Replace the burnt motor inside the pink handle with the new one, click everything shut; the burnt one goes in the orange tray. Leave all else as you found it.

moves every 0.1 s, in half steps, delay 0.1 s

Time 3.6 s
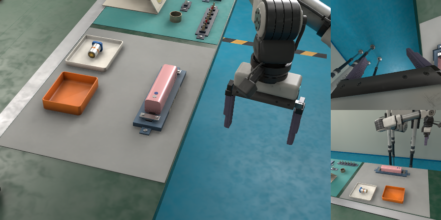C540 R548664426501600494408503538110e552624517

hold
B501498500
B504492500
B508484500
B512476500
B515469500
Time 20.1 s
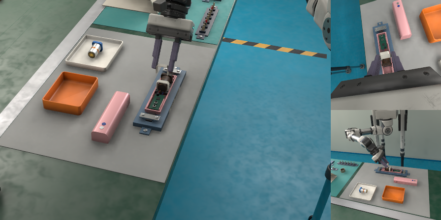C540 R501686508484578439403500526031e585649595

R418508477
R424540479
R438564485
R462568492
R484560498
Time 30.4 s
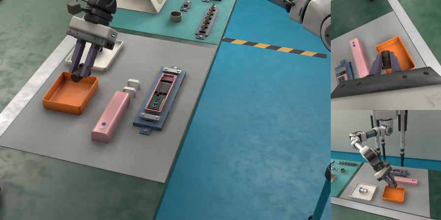C540 R449687498470576443412500547023e549647573

R476518500
R494508500500502500500
R500500502
hold
hold
R500500500
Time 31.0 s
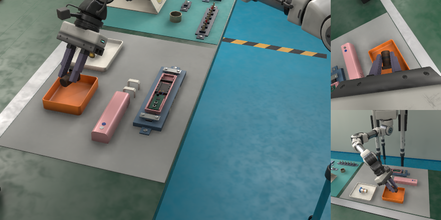C540 R444690498468576444413500550023e545649569

R500508500
R500520500
R500532500
R500536500
R500532500
R500522502
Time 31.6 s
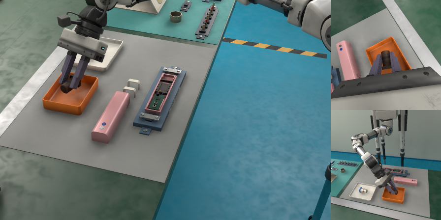C540 R444696498468576444413500550023e545652569

R500512502
R500504500
hold
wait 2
R500500500500500500515
hold
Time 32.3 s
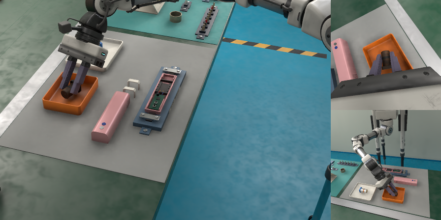C540 R444699498468576444413500550023e545654569

hold
hold
hold
hold
hold
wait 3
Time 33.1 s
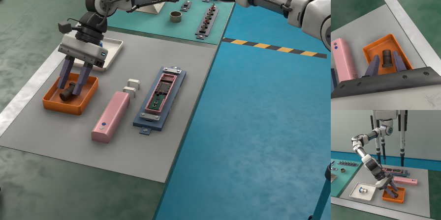C540 R444699498468576444413500550038e545654569

R500478500
R502458502
R504448516502498500500
R508450536502494500506
R513458566502490498500
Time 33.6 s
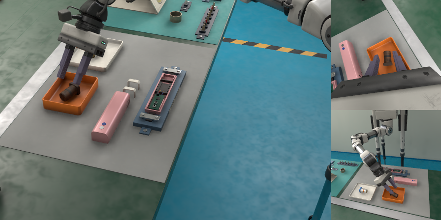C540 R445689502469577444412500548038e546649570

R517470590502486498500
R519482604502486498500
R521492606504486498500
R521498606504486498500
R519504606504488498500
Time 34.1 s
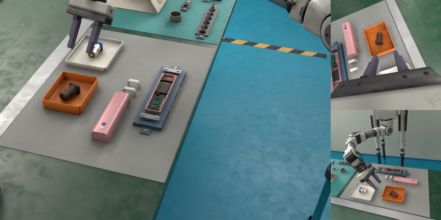C540 R450684528477578442407500536044e552649576

R517512600504488500500
R517522588502488500500
R511532556502492498500
R504536524
R500526506
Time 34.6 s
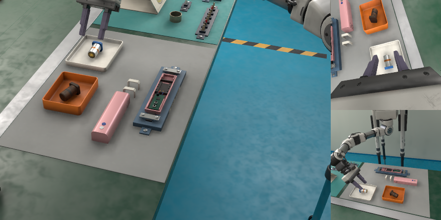C540 R454690547483579442404500529044e553651577

R500510502
hold
hold
R502520500500496500500
R506540502
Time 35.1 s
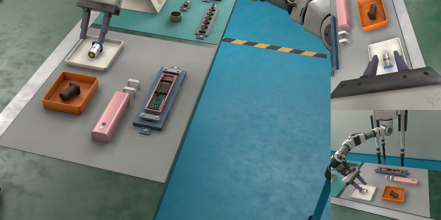C540 R454693547483580442404500528044e553654577

R504542502500498500500
R502528502
R500514500
hold
hold
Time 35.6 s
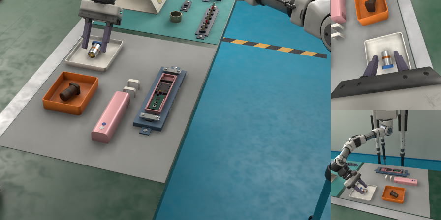C540 R454700547484579442404500527044e554657578

R500500498500500500471
hold
hold
hold
hold
hold
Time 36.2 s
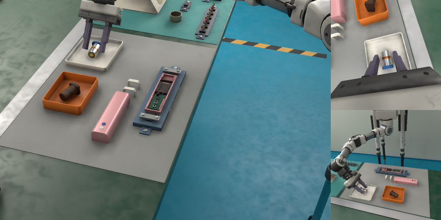C540 R454700547484579442404500527032e554657578

hold
hold
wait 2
R500480500
R506460496
R522444480e520468518
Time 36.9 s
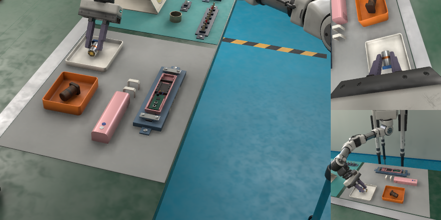C540 R455696547484580442404500527023e554655578

R542442465498498500500e538472528
R559450451e548480535
R569464441496500500500e554488537
R575476437
R579482435496498500500
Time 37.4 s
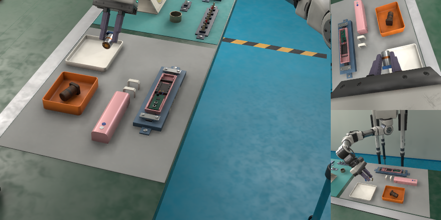C540 R468684535483579441404500527023e564650585

R579488433
R577492433
R577496435496498500500
R577500435
R577506435
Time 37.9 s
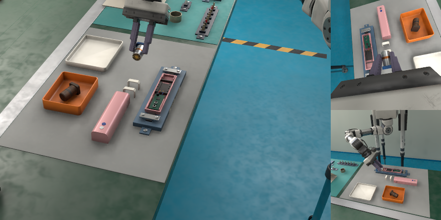C540 R489682518483577439403499526023e577650592

R573510439498500498500
R555518455
R534526472498500500500
R516528486
R504526496
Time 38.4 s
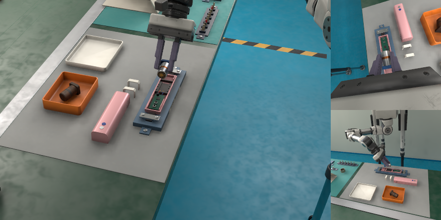C540 R504687506483576438403500526023e585652595

R500524500
R500520500
R500514500
R498508500
R498504500
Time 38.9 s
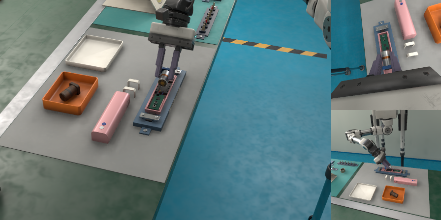C540 R504691505483576438403500526023e585654595

hold
hold
hold
R500504500
R500510500
R500512500
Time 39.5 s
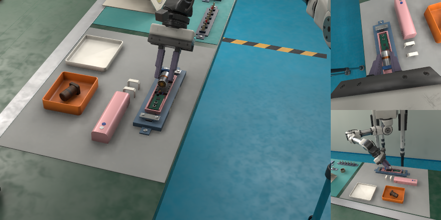C540 R504692505483576438403500526023e585654595

R500510500
R502508500
R502508500
R500508502
R500506500
